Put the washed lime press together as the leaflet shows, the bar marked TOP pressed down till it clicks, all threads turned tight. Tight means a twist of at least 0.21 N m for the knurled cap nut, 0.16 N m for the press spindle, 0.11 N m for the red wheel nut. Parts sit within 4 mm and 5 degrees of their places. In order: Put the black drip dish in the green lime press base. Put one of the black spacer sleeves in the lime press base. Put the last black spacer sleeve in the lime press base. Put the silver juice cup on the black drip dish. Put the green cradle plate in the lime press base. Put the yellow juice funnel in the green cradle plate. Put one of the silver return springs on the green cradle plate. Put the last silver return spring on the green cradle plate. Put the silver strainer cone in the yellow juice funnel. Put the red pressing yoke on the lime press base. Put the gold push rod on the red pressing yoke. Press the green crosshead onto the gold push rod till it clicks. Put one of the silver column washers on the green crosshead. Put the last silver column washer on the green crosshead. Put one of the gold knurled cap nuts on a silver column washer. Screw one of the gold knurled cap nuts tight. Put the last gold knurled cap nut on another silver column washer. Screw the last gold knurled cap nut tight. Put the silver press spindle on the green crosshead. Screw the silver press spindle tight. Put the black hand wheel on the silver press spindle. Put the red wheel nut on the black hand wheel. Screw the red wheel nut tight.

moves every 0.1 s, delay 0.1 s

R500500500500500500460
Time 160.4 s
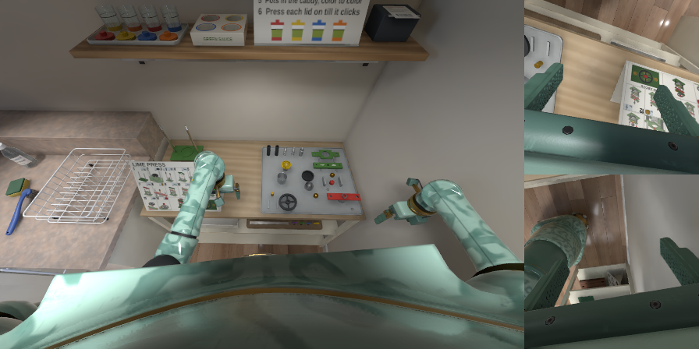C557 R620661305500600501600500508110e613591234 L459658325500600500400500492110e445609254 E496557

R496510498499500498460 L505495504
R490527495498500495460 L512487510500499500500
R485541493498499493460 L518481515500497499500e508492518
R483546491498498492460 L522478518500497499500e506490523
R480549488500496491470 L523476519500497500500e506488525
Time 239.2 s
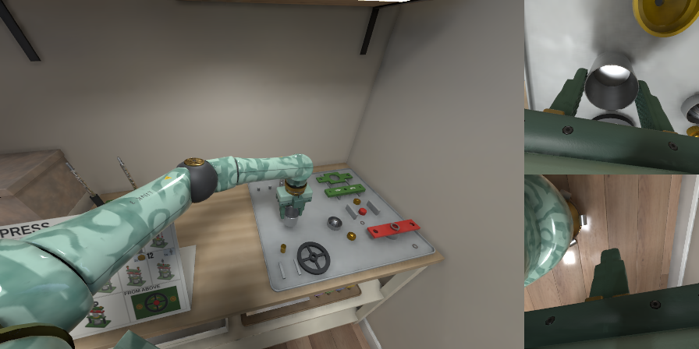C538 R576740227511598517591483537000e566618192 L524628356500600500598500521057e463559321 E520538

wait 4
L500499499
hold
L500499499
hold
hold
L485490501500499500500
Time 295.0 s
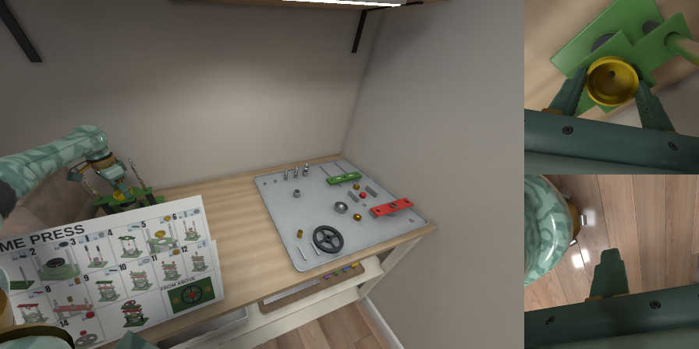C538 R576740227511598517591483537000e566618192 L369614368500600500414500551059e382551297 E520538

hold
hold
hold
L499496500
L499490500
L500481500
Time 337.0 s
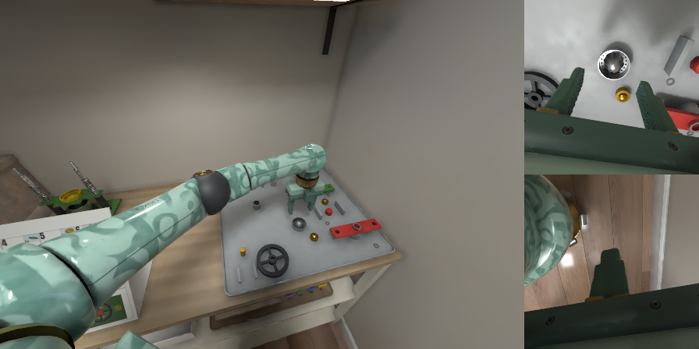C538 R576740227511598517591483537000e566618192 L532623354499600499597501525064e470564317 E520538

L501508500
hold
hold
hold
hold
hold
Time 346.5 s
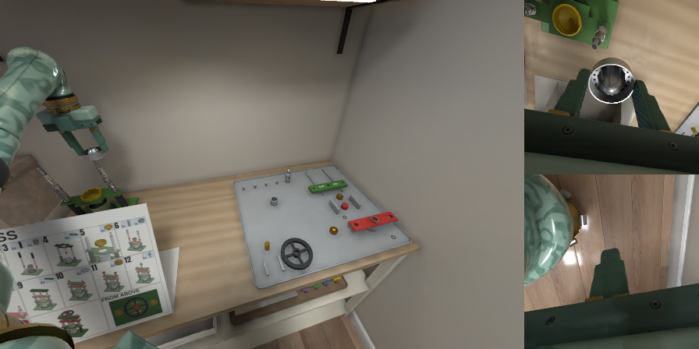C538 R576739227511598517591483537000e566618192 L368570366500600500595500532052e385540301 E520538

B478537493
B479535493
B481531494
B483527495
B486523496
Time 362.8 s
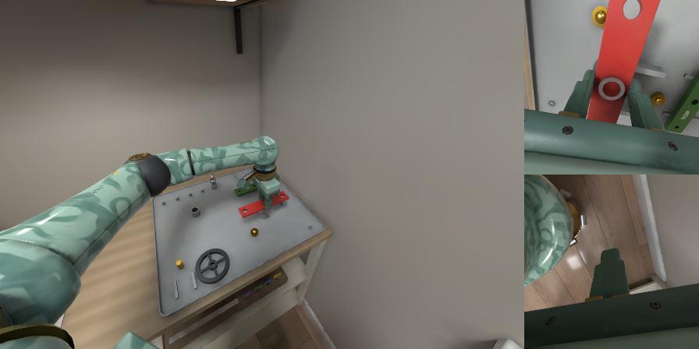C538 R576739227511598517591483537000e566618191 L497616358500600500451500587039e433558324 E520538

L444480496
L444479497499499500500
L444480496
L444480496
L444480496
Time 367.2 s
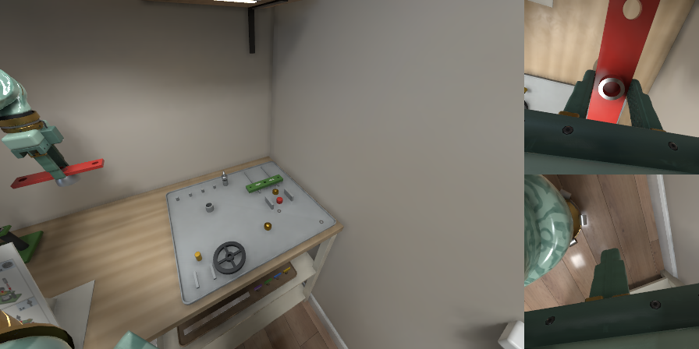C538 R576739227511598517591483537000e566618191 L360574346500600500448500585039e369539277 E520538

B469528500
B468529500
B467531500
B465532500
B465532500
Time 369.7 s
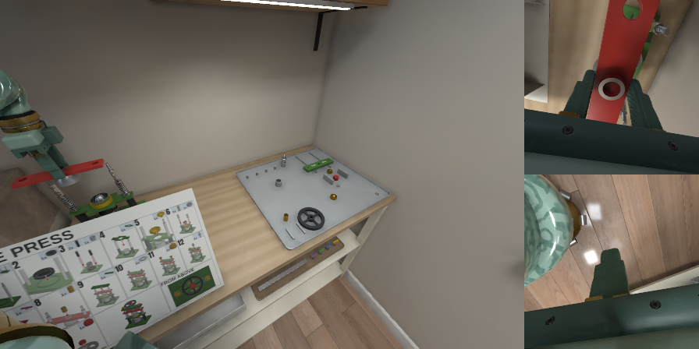C538 R576739227511598517591483537000e566618191 L360574346500600500448500585039e370539277 E520538

L496505517500502500500
L496505518
L496504518500501501500
L496505516
L497510512501501501500
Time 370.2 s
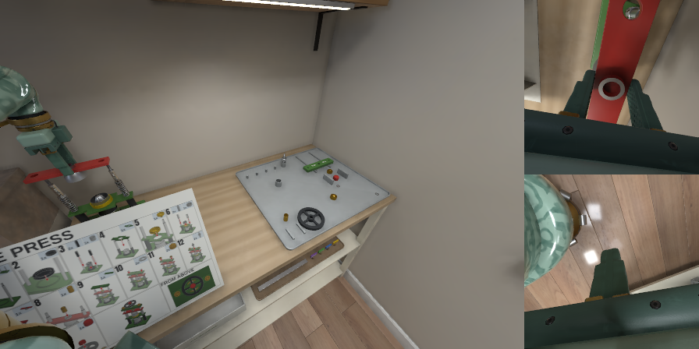C538 R576739227511598517591483537000e566618191 L358577354500600499450501586039e374540287 E520538

L498515506
L499516501
L500513499500500500500
L500507499
L500502500
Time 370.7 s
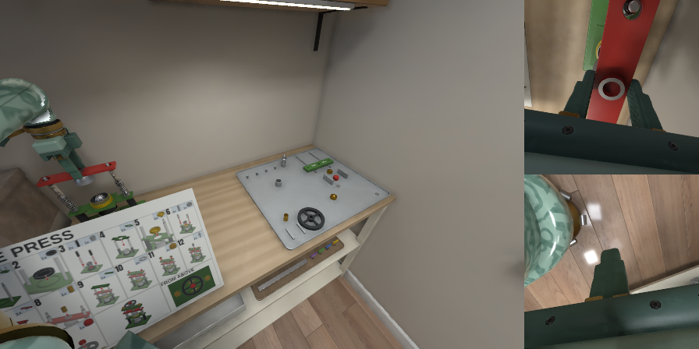C538 R576739227511598517591483537000e566618191 L357584357499600500450500587039e376542289 E520538

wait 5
L500498499
hold
hold
hold
L500500499
L500501499
L500502499
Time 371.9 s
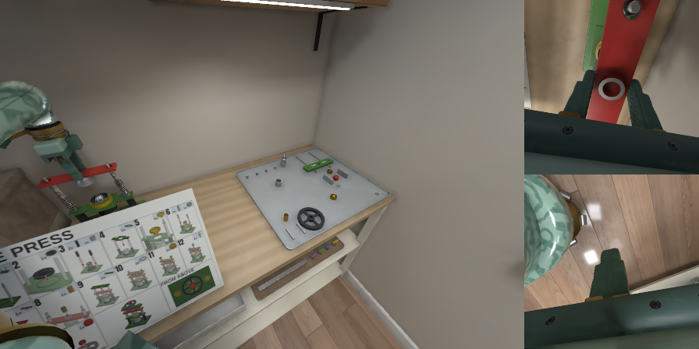C538 R576739227511598517591483537000e566618191 L356585357499600500450500587039e376542289 E520538

hold
L501501500
hold
L500502499
L500499499
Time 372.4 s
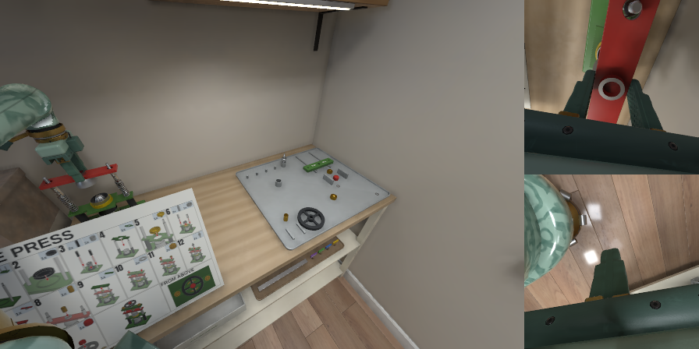C538 R576739227511598517591483537000e566618191 L356586357499600500450500587039e375542288 E520538

hold
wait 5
L500499500
hold
L499500500
L499500499
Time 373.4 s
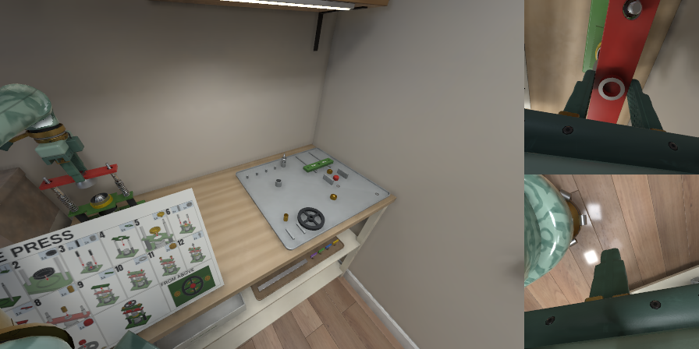C538 R576739227511598517591483537000e566618191 L356586357499600499450500587039e375542288 E520538

L500500498
L501500498
L502500499
hold
L502500500500500499500
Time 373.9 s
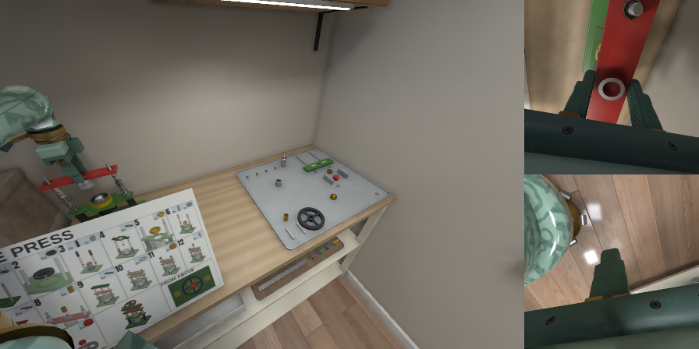C538 R576739227511598517591483537000e566618191 L356587357499600500451500587039e375542288 E520538

hold
L501500501
hold
hold
L500499499
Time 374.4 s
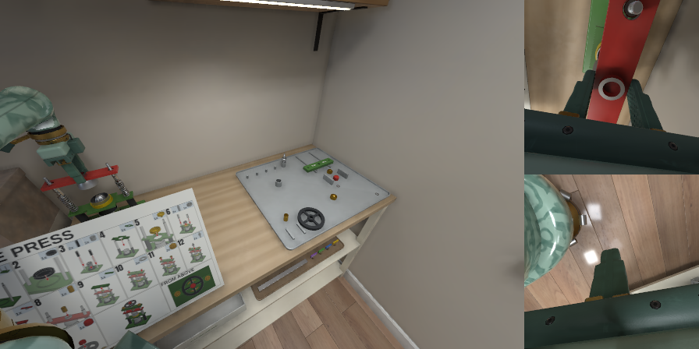C538 R576739227511598517591483537000e566618191 L356587357500600499451500587039e375542288 E520538

hold
hold
L500507499
L500516499
L500518499
L500515500
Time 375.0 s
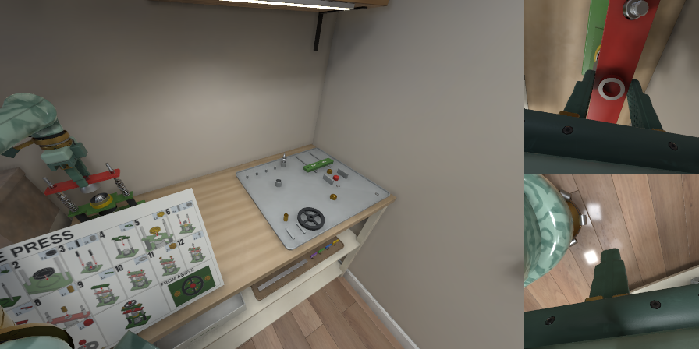C538 R576739227511598517591483537000e566618191 L356592357500600500451500587039e375543288 E520538

L500511499
L501508499
L500504499
hold
hold
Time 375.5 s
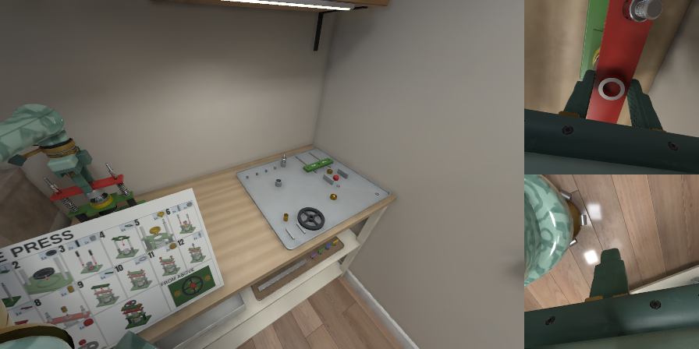C538 R576739227511598517591483537000e566618191 L356597357500600500451500587039e375544287 E520538

L500499500500499500513
hold
hold
L501499499
hold
hold
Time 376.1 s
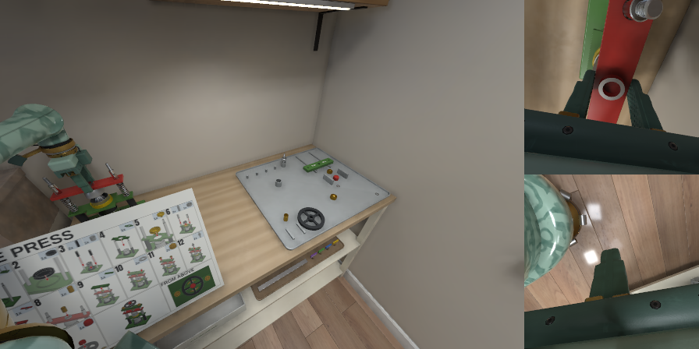C538 R576739227511598517591483537000e566618191 L356597357500600500450500587039e375544287 E520538

hold
hold
L499499500
L500493500
L500485500
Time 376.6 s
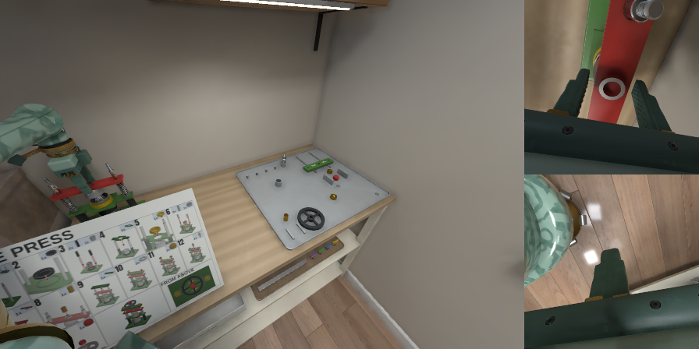C538 R576739227511598517591483537000e566618191 L356597357500600500450500586052e375544287 E520538

L500478500
L500475500500501501500
L500483500
L500493500
hold
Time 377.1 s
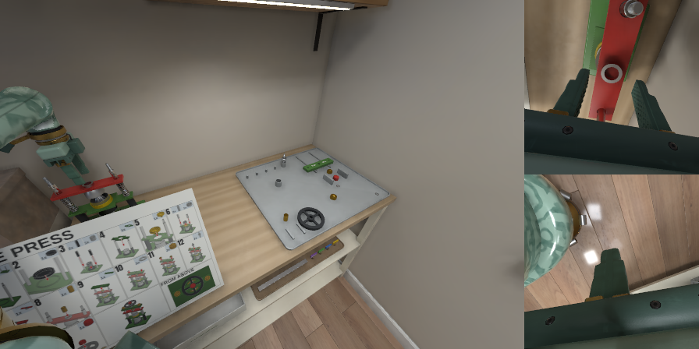C538 R576739227511598517591483537000e566618191 L356587357499600500451500587052e375542288 E520538

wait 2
B500500501
B498499508
B495498517
B494498519
B496499512
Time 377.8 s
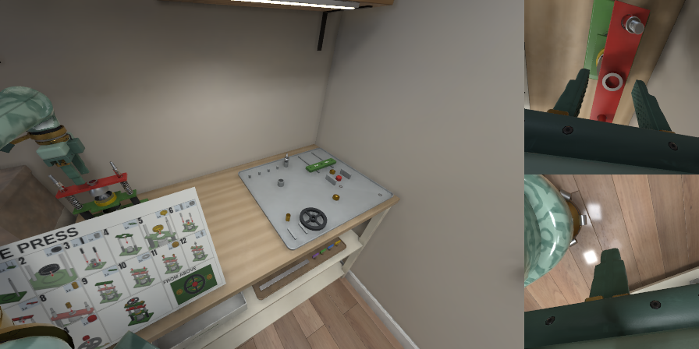C538 R576739226511598517591483537000e566618191 L356588357499600499451500587052e375542288 E520538

hold
hold
hold
hold
L512490499
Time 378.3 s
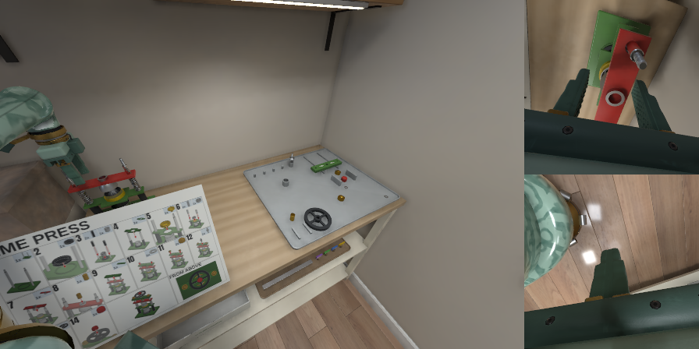C538 R576739227511598517591483537000e566618191 L356587357499600500451500587052e375542288 E520538

L527483500500501500482
L543486500500502500500
L553494499500503500500
L558500499500503500500
L558501499500503499500
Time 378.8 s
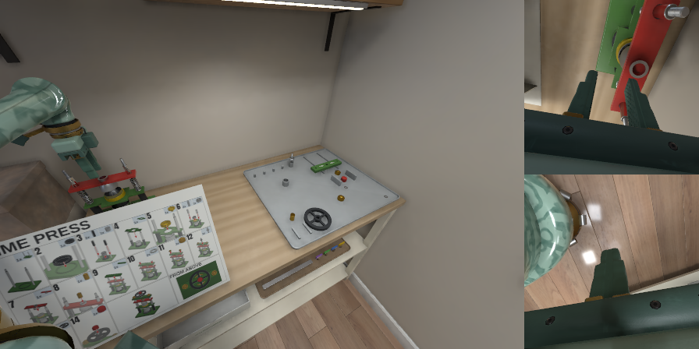C538 R576739227511598517591483537000e566618191 L372583357499600500453499588034e374542286 E520538

L559502499499503499500
L560503499499504499500
L560504500499504499500
L559505500500503499500
L559505500500503499500
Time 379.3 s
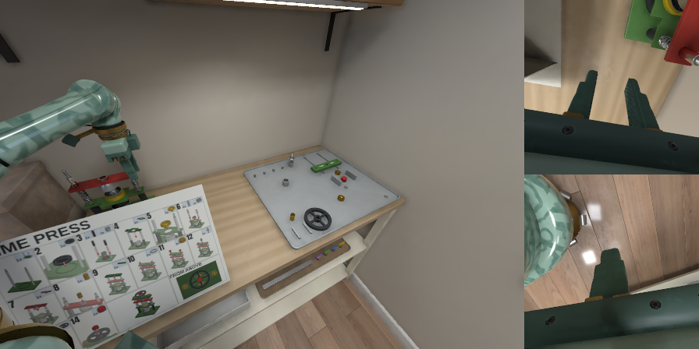C538 R576739227511598517591483537000e566618191 L402584357499600500458500591034e377543292 E520538

L558504499500504499500
L558504500500505500500
L558505500500505500500
L558506500500504499500
L558507500500504499500
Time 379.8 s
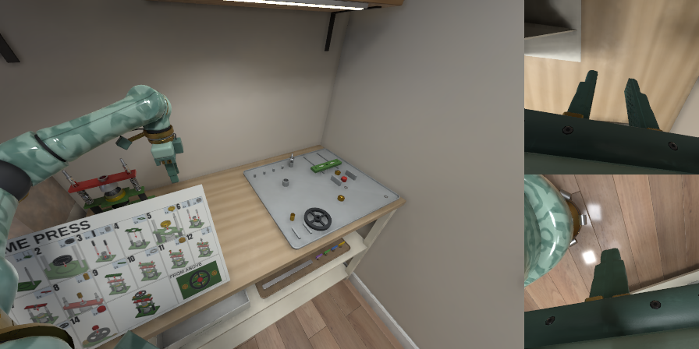C538 R576739227511598517591483537000e566618191 L433587358499600500465499594034e388546304 E520538

L558507500500505499500
L558507500500506500500
L557507501500506500500
L557508500500506499500
L557508500500507499500
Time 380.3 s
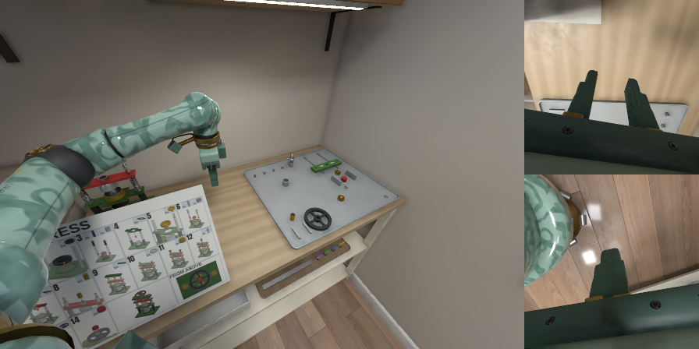C538 R576739227511598517591483537000e566618191 L463591359498600500474500596034e406549317 E520538

L557509501501507499500
L557511501501508499500
L557512501501509499500
L556513501501510500500
L556515501500511500500
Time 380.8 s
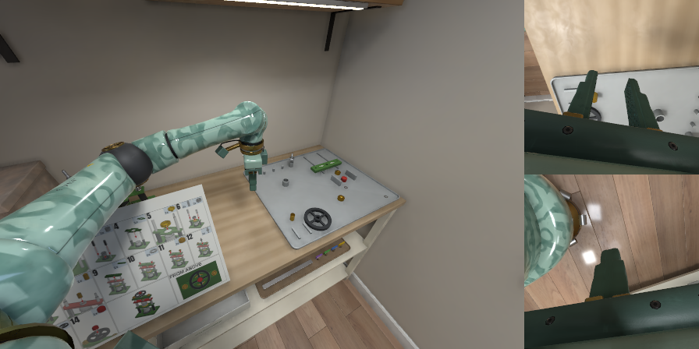C538 R576739227511598517591483537000e566618191 L493596359499600500487500599034e431552324 E520538

L555519502500514499500
L552522502501516499500
L543526502501518499500
L534529502501519499500
L522531502501520498500
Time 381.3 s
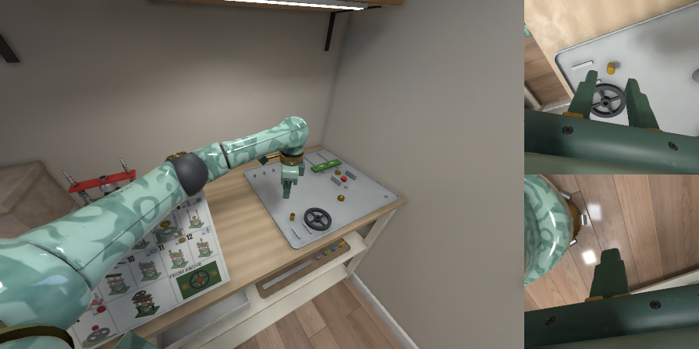C538 R576739227511598517591483537000e566618191 L520606360499600499513501599034e460557322 E520538

L512533502501519499500
L504534502501514499500
L501532501501509499500
L499520500
L499507501
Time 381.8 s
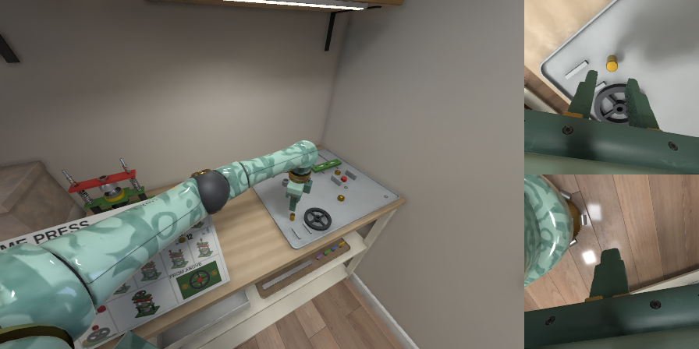C538 R576739227511598517591483537000e566618191 L527623361500600500540500592034e470565317 E520538

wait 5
L499500500
hold
hold
hold
L501511499
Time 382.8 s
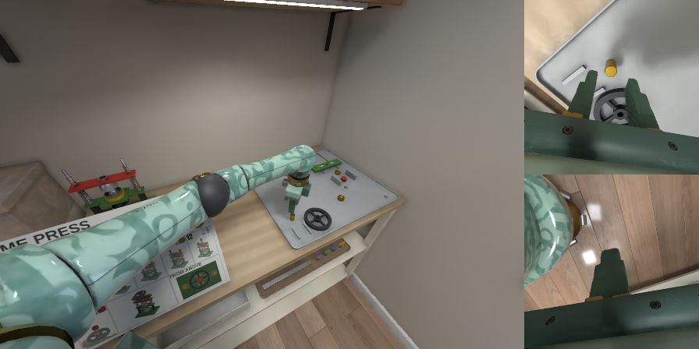C538 R576739227511598517591483537000e566618191 L527625361500600500540500591034e469566317 E520538

L502522498
L501526498
L501523499
L500517500500500500500
L500511500
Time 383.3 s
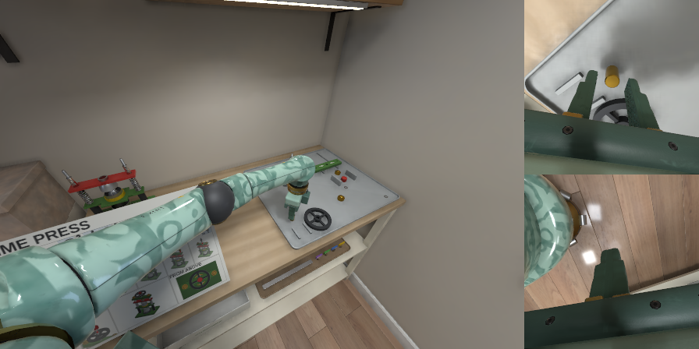C538 R576739227511598517591483537000e566618191 L527635361500600500540500592034e473569314 E520538

L500505500
hold
hold
L500499500500500500497
hold
hold
